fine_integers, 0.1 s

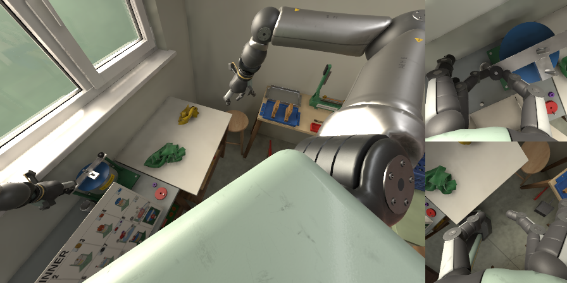R 499 -404 392, 25 0 -97, -1 -100 0, 37, tips 0 -28 145, 23 102 129, 0 26 146, -23 102 129. L 585 403 215, 40 7 -91, 10 -99 -3, 20, tips 0 20 144, 23 -78 145, 0 -18 146, -23 -79 145. Base. Camera 113 -38 837, 46 -30 -84, -54 -84 0
49944,-40401,39204,31121,-175,4032,3704,0,-2827,14494,2303,10239,12888,0,2647,14642,-2303,10249,12926,58500,40337,21485,-30178,-1458,-6321,2035,0,1998,14416,2303,-7813,14525,0,-1807,14587,-2303,-7880,14453,0,0,0

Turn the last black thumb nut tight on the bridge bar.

49979,-40370,39200,31129,-178,4026,3698,0,-2819,14502,2303,10247,12880,0,2686,14613,-2303,10194,12964,58628,40426,21580,-30172,-2658,-5491,2101,0,2083,14409,2303,-7835,14520,0,-1893,14573,-2303,-7851,14465,-8,-6,-5
